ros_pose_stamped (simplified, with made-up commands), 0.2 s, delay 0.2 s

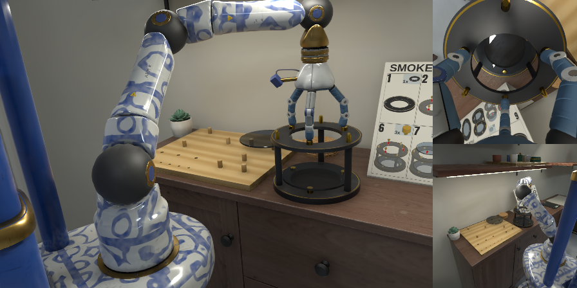R 514 -53 157, -1 1 -100, 85 53 0, 119, tips 0 -67 147, 58 34 147, -59 34 145. Base. Camera -160 -634 431, 53 78 -33, 81 -58 -9
pose: {position: {x: 0.5143, y: -0.0529, z: 0.1567}, orientation: {x: -0.487, y: -0.873, z: -0.002, w: 0.006}}
gripper: {position: 0.1192}
thumb: {thumb_x: 0.0000, thumb_y: -0.0671, thumb_z: 0.1466}
index: {index_x: 0.0580, index_y: 0.0345, index_z: 0.1466}
middle: {middle_x: -0.0590, middle_y: 0.0344, middle_z: 0.1452}
base: {forward: 0.0000, left: 0.0000, turn_left: 0.000}

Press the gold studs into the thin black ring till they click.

pose: {position: {x: 0.5141, y: -0.0515, z: 0.1426}, orientation: {x: -0.487, y: -0.873, z: 0.001, w: 0.039}}
gripper: {position: 0.1180}
thumb: {thumb_x: 0.0000, thumb_y: -0.0673, thumb_z: 0.1464}
index: {index_x: 0.0582, index_y: 0.0332, index_z: 0.1466}
middle: {middle_x: -0.0573, middle_y: 0.0325, middle_z: 0.1475}
